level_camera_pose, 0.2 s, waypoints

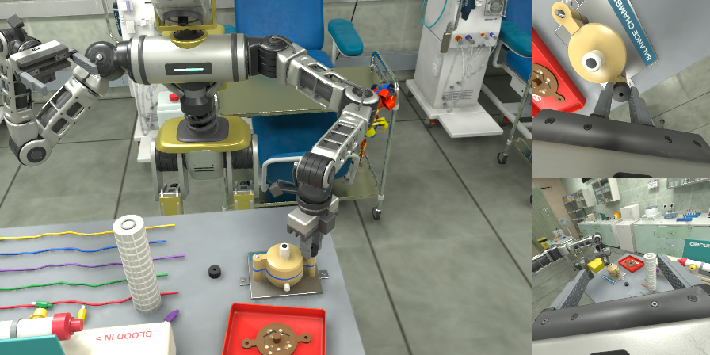R -422 468 956, 77 13 -63, -63 -1 -78, 110. L 84 777 758, 0 100 0, 68 0 74, 25. Camera 867, -1 61 79, 100 2 0
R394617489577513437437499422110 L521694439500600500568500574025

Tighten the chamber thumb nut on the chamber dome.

R394617489577513437437499423110 L521694439500600500595500530000
